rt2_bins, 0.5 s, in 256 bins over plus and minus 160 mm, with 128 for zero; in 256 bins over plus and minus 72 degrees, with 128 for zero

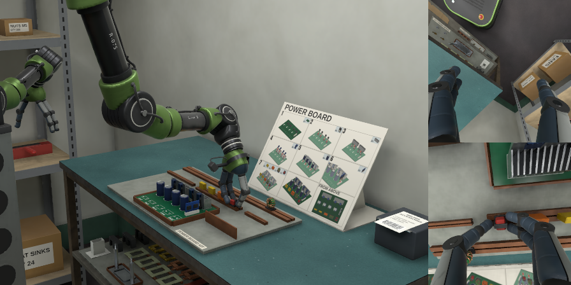R 509 -303 38, 0 0 -100, 25 97 0, 23, tips 0 -21 145, 12 19 146, -12 19 146. L 324 412 175, 0 0 -100, -35 94 0, 126, tips 0 75 145, 12 -74 147, -12 -74 147. Base. Camera -685 -1256 654, 73 63 -28, 65 -76 0

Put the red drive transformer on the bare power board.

0 128 128 128 128 128 128 250 128 130 127 128 124 127 128 124 127 128 128 128 128 128 128 0 128 128 128 128 128 128 128 128 128 128 128 128
